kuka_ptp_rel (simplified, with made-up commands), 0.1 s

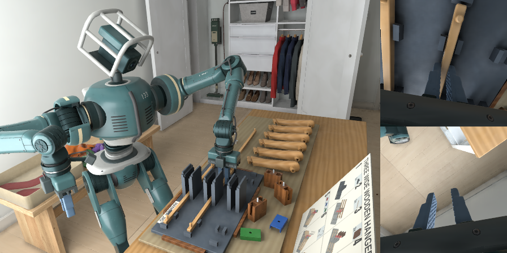R joints 126 75 -114 114 -78 96 -52, 384 -357 170, 1 -1 -100, 100 0 1, 26. L joints -60 146 43 108 108 -56 -8, 436 184 42, 0 -1 -100, 92 40 0, 11. Torso joints 345. Base. Camera 1117 -481 678, -73 56 -40, 62 78 -6

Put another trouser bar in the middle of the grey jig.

L: GRIP(25.7)
